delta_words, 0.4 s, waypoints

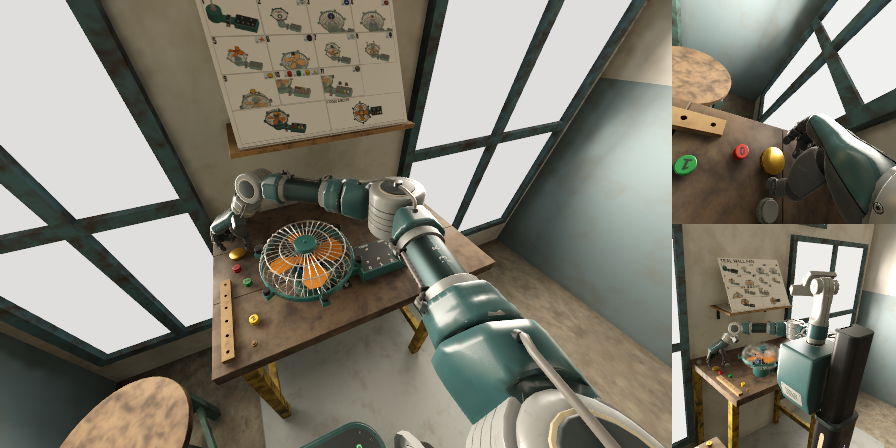R -296 468 438, -1 100 0, -100 -1 -1, 37, tips 15 11 124, 15 83 126, 6 43 74, -10 40 66, -22 39 60. Base. Head -21 43. Camera 501, -1 66 75, 100 2 0

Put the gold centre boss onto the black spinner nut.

R down 9 near 2 tipaway 0 open 1t500500500i500500500m500500500r500500500l501500499 B500500500
